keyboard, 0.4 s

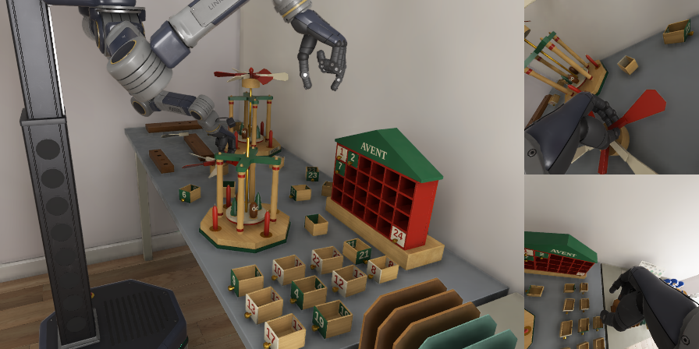R 122 125 824, 0 100 0, 100 0 -8, 22, tips 15 21 124, 15 73 126, 7 43 74, -10 40 66, -21 39 59. L -115 506 1432, 0 100 1, -54 1 -84, 7, tips 15 -36 124, 24 -58 125, 6 -57 125, -10 -43 56, -22 -42 51. Base. Camera 568, 1 37 93, 100 -4 0

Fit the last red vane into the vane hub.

L> f10 x7 thumb 1 -4 -2 index 0 3 0 middle 0 3 -1
